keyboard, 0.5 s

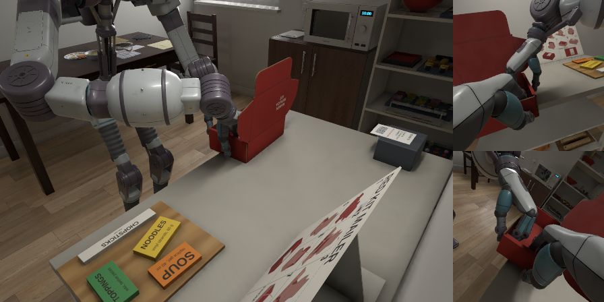R 6 531 833, -3 100 -2, 56 3 83, 27, tips 21 35 153, 30 82 154, 6 83 154. L -51 534 909, -13 90 -41, -77 17 62, 0, tips 22 -50 153, 30 -68 155, 6 -67 154. Base. Camera 565, -1 54 84, 100 2 0

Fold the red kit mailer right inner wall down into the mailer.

R> d1 r32 w2 x1 thumb 0 1 0 index 0 -1 0 middle 0 -1 0 L> thumb 1 -7 -4 index 0 4 -2 middle 0 3 -2
